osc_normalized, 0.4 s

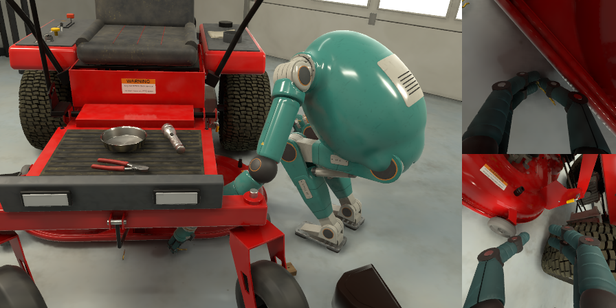R 400 -123 286, 75 36 -56, 64 -15 75, 30, tips 0 -24 145, 12 23 147, -12 22 146. L 401 552 22, 44 2 -90, 0 -100 -3, 0, tips 0 9 146, 12 -7 147, -12 -9 147. Base. Camera -508 1433 1086, 54 -71 -46, -78 -62 5

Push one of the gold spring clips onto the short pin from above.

[0.000, 0.000, 0.000, 0.000, 0.000, 0.000, 0.53, 0.000, 0.000, 0.000, 0.000, 0.000, 0.000, 0.000, 0.000, 0.000, 0.000, 0.000, 0.000, 0.000, 0.000, 0.000, 1.00, 0.000, -0.032, -0.016, 0.000, 0.031, -0.016, 0.000, 0.028, -0.014, 0.000, 0.000, 0.000]
